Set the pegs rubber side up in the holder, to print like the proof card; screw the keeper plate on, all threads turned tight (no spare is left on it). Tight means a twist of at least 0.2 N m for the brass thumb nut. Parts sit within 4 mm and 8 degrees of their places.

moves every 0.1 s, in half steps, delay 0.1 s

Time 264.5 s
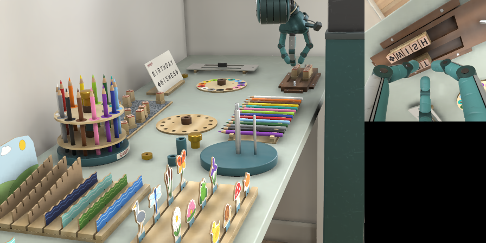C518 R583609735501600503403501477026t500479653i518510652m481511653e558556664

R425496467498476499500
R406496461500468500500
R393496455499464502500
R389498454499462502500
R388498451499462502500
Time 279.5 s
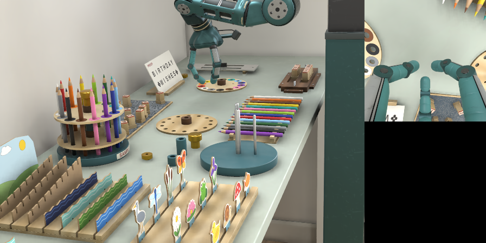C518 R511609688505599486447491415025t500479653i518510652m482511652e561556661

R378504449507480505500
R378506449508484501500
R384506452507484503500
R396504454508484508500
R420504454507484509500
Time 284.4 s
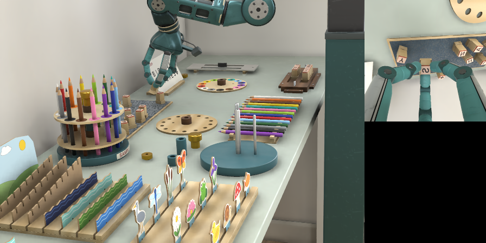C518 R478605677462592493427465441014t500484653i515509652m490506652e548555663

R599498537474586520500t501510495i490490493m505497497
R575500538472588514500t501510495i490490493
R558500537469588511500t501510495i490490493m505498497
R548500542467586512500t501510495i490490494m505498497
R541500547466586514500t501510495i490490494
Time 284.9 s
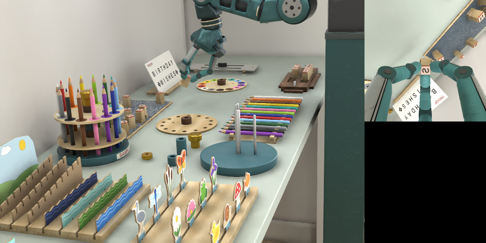C518 R499605686447585507417447518014t500484653i515509652m490506652e572554655

R545502549466588514500t501510496i490489494m505498498
R551502545467588512500t501510496i490489494m505498498
R564500533472588510500t501510496i490489494m505498498
R577500519475588507500t501510495i490489494m505498498
R586498501474590504500t501510495i490489494m504498498
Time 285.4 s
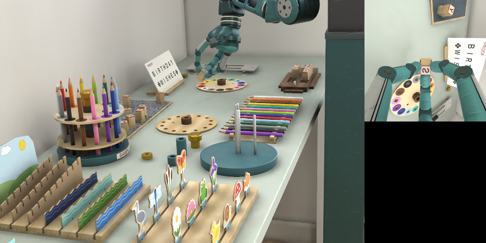C518 R513605697450583525466455582014t500484653i515509652m490506652e571553643

R589498489475590503500t501510495i490489494m504498498
R592498486480584490500t501510496i490489494m504498498
R596500494486576472500t501510496i490489494m504499498
R590500512486576470500t501510496i490489494m504499498
R579500529487582484500t501510495i490489494m504499498
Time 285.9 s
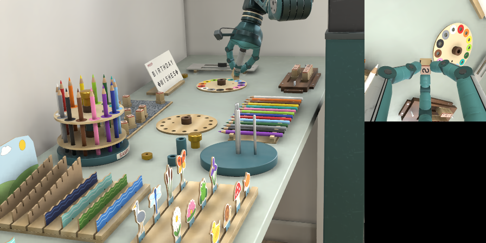C518 R538605696483591537531469590014t500484653i515509652m490506652e564548626

R572500536486590496500t501510495i490489494m504499498
R567502532485594505500t501510495i490489494m504499498
R569502537485594509500t501510495i490489494m504499498
R574502550487592510500t501510495i490489493m504499498
R584502559488590514500t501510495i490489493m504499498
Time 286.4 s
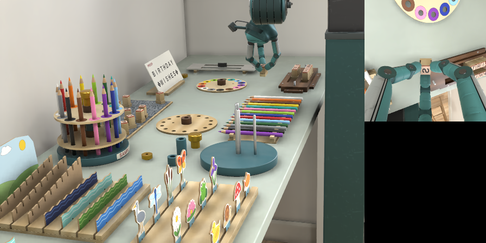C518 R556605704508596527585479549014t500484653i515509652m490506652e551551633

R593504558485590520500t501510495i490489493m504499498
R593504552488590523500t501510495i490489494m504499498
R590504544493590521500t501510495i490489494m504499498
R579502529498584521500t501510495i490489494m504499498
R563502509499576519500t501510496i490489494m504499499
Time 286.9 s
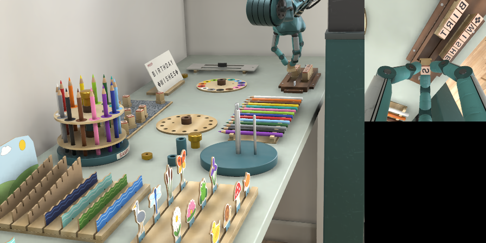C518 R581606718505600509593499465014t500484652i515509652m490506652e552556655

R542502494498562516500t501510496i490489494m504499499
R524500484498548516500t501510496i490489494m504499499
R511500483498532514500t501510495i490489494m504499498
R504500484498520510500t501510495i490489494m504499498
R499512491498510504500t501510495i490489494m504499498
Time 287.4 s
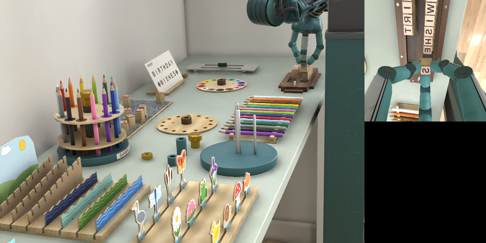C518 R589606716492599507567510427014t500484653i515509652m490506652e554556659

R500526496t501510495i490489493m504499498
R498532499t501510495i490488493m504500498
R500528500500500500500t501510495i490488493m504500498
R500520500t501510495i490489494m504500498
Rt501510496i490489494m504500499
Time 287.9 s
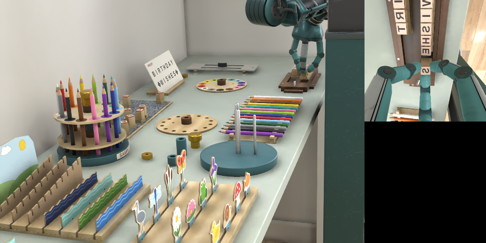C518 R589612715491599507565511425014t500484652i515509652m490506652e553556658

Rt501510496i490489494m504500499
Rt501510496i490489494m504500499
Rt501507497i493492496m502500499
R501500503503498499500t501507497i493492496m502500499
R504502506505498498500i493492496m502500499
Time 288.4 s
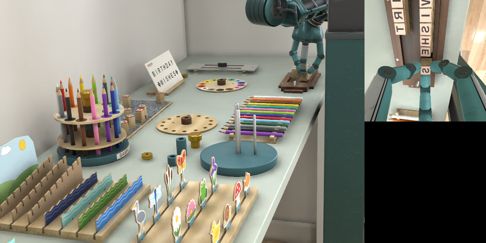C518 R589613715491599507565511425014t500484653i516509652m490506652e553556658

R504504506t501508496i491491495m503500499
R503506503t501508496i491491495m503500499
Rt501508496i491491495m503500499
R503504499i492491495m503500499
R504502500i492491495m503500499
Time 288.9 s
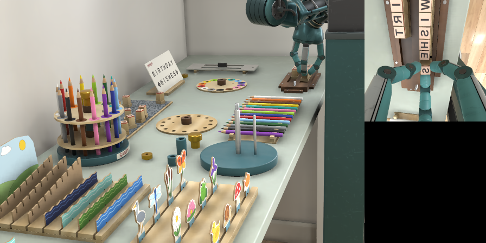C518 R590614716492599509566512426014t500484652i515509652m489506652e553556658

R504502500t501507497i492491495m503500499
R503504499502500496500i492491495m503500499
R496506498502500490500i491491495m503500499
R493506501504500484500i491491495m503500499
R493506506505500483500i491491495m503500499
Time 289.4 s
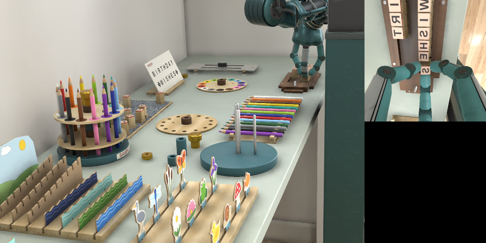C518 R590615716497599510566510426014t500483653i515509652m490506652e552556658

R494506508501500487500t501508497i492491495m502500499
R498504510493500497500i492491495m502500499
R502504510488500504500t501508496i492491495m502500499
Rt501508496i492491495m503500499
R501500503t501508496i492491495m503500499
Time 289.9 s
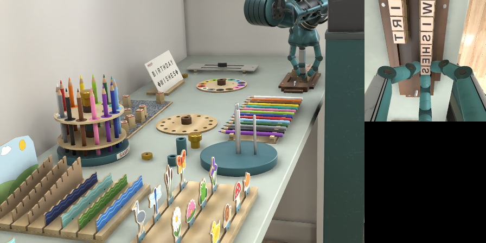C518 R589616718502600506567503425014t500484653i515509652m489506652e551556656

Rt501509496i491491495m504499498
Rt501510496i490490494m506499498
Rt500505498i495494497m503499499
Rt500501500i499499500m500500501
Rt500499500i501500500m499501500
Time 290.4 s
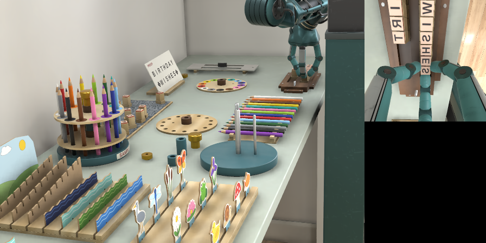C518 R589616718502600506567503425014t500483653i515509652m490506652e552556656

Rt500498500i501501500m498501500
Rt500498499i502501499m498501499
Rt500497500i502501500m497502500
Rt500497500i503502500
Rt500499500i502501500m498501500
R501496498i501500500m496502500
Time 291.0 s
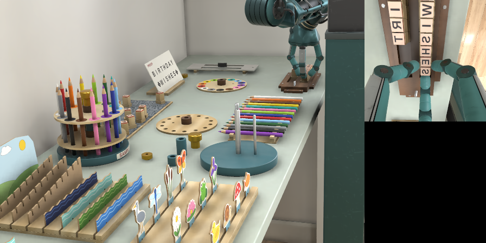C518 R589616718502600506567503425023t500479653i519511652m486508652e552556657

R501486498i499499500
R500476500
R498466499
R491470505500496500500
R481482514498490499500
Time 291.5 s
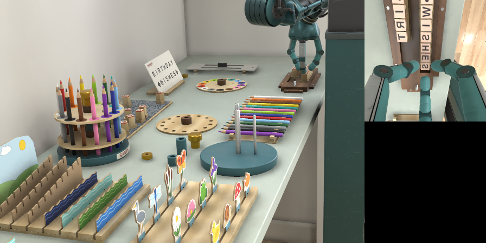C518 R589611718502600506567503426025t500479653i518510652m482510652e552556656

R462494514496480500500
R436498504492470503500
R413500481488462504500
R397498455483454504500
R392498436481448503500
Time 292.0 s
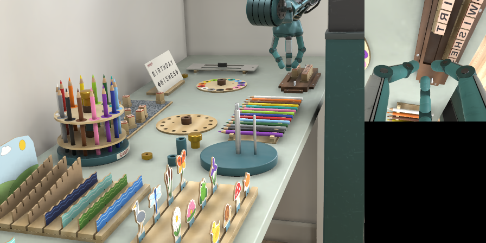C518 R574609717500600499583499444025t500479653i518510652m482510652e552555654

R391496429483444504500
R388498430485442505500
R390500432489438506500
R388500432490434509500
R387500433494430510500
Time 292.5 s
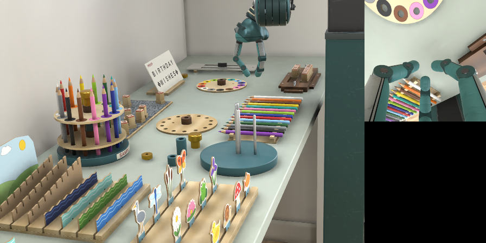C518 R545609699502599486600497494025t500479653i518510652m482510652e554553641

R386500435495428513500
R384502436496426514500
R383502438496428514500
R382502440498434514500
R379502441499440513500
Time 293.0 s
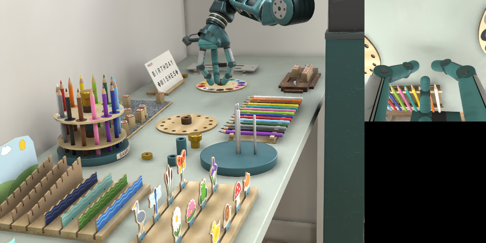C518 R519609684504599485586504550025t500479653i518510652m482510652e568554646

R379502443500448511500
R378502445499454508500
R378504445500460506500
R378504445501468503500
R375504446505478504500
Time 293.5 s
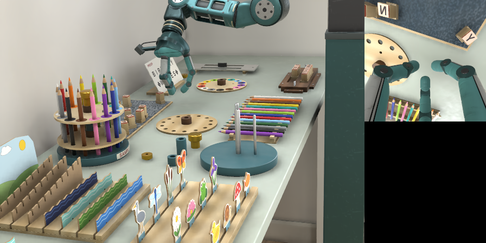C518 R486610667504599488552508585025t500479653i518510652m482510652e556556663

R380504450508486506500
R389504454512492507500
R408504455513494510500
R435504453511494509500
R463506454507492505500
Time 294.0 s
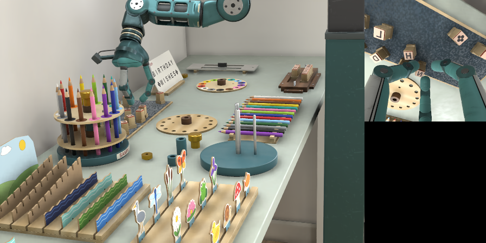C518 R459612655501600498541501591025t500479653i518510652m482510652e532552665

R484504461504492502500
R496502474
R501500487499498502500
hold
hold
